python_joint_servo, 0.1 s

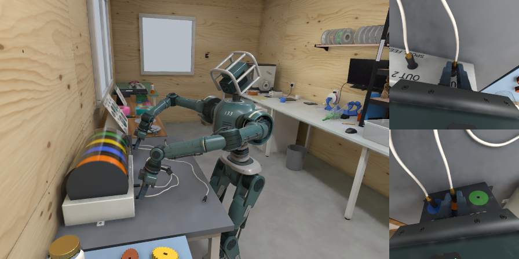R joints 102 65 -114 103 -106 64 -122, 512 -367 59, 35 -10 -93, 27 96 0, 13. L joints 97 26 -113 66 -85 54 -155, 653 172 61, 36 -10 -93, 27 96 0, 13. Torso joints 441. Base. Camera 916 1056 664, -48 -82 -31, -87 50 3
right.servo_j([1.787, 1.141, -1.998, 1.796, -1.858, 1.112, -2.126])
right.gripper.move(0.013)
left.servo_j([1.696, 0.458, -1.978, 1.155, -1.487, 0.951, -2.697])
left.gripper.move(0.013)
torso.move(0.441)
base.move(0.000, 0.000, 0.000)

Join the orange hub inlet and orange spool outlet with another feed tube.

right.servo_j([1.771, 1.114, -1.992, 1.743, -1.867, 1.079, -2.138])
right.gripper.move(0.000)
left.servo_j([1.671, 0.422, -1.960, 1.076, -1.475, 0.935, -2.737])
left.gripper.move(0.000)
